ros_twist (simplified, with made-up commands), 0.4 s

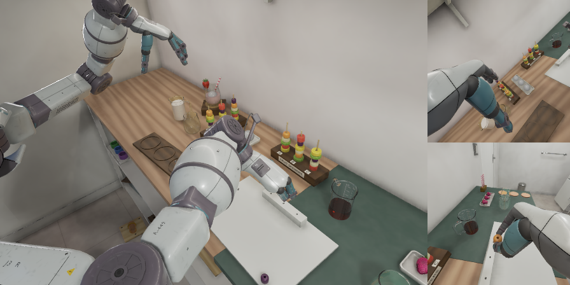R 900 -208 132, 45 8 -89, 17 -99 0, 8, tips 20 37 152, 24 76 154, 9 55 79. L 689 274 398, 0 0 -100, -100 0 0, 119, tips 21 14 152, 30 -130 154, 6 -130 154. Base. Camera 584 -700 756, 19 78 -60, 94 -32 -11

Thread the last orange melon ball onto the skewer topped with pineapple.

right_twist: {linear: {x: 0.180, y: 0.117, z: 0.076}, angular: {x: -0.02, y: 0.01, z: 0.08}}
right_gripper: {position: 0.000}
right_thumb: {thumb_x: 0.003, thumb_y: 0.000, thumb_z: 0.000}
right_index: {index_x: 0.000, index_y: 0.000, index_z: 0.000}
right_middle: {middle_x: 0.000, middle_y: 0.002, middle_z: -0.002}
left_twist: {linear: {x: 0.000, y: 0.000, z: 0.000}, angular: {x: 0.00, y: 0.00, z: 0.00}}
left_gripper: {position: 0.119}
left_thumb: {thumb_x: 0.000, thumb_y: 0.000, thumb_z: 0.000}
left_index: {index_x: 0.000, index_y: 0.000, index_z: 0.000}
left_middle: {middle_x: 0.000, middle_y: 0.000, middle_z: 0.000}
cmd_vel: {linear: {x: 0.000, y: 0.000}, angular: {z: 0.000}}
